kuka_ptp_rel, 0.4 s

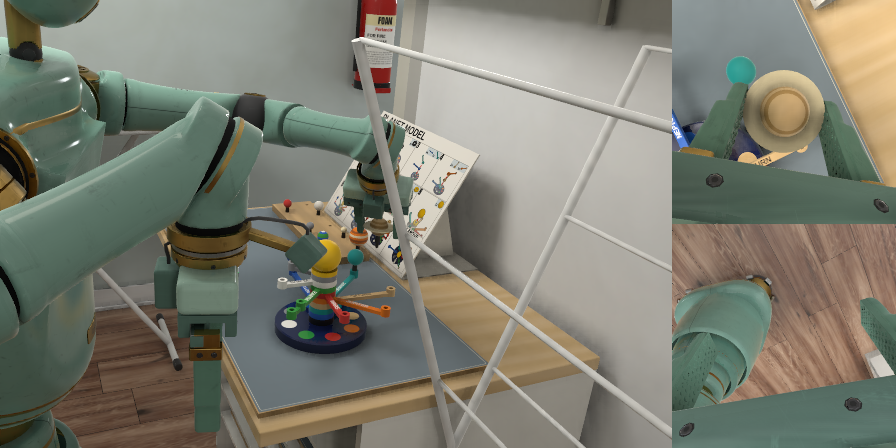R joints 139 88 -109 134 150 -128 93, 338 -367 245, 0 0 -100, 0 -100 0, 110. L joints 94 18 -81 75 111 -143 -7, 619 187 171, 19 46 -87, 92 -39 -1, 54. Torso joints 252. Base. Camera 353 -890 601, 16 92 -36, 99 -15 7

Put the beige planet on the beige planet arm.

R: PTP_REL {A1 0.01, A2 -0.07, A3 0.01, A4 0.05, A5 0.02, A6 0.02, A7 0.09}
L: PTP_REL {A1 -2.10, A2 -13.71, A3 -0.68, A4 -13.73, A5 -6.48, A6 4.63, A7 -2.25}
L: GRIP(44.0)
